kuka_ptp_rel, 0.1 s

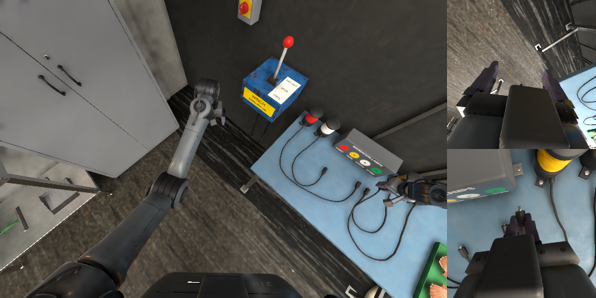R joints 74 89 -118 74 -30 0 125, 330 -758 72, 25 -24 -94, -69 -72 0, 18. L joints 40 -11 -16 67 5 -108 14, 609 61 183, 0 0 -100, 0 -100 0, 94. Torso joints 555. Base. Camera 216 1 813, 37 1 -93, 2 -100 0

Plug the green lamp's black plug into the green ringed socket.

R: PTP_REL {A1 -0.40, A2 -1.82, A3 0.25, A4 -1.20, A5 -0.12, A6 0.03, A7 0.92}
R: GRIP(0.0)
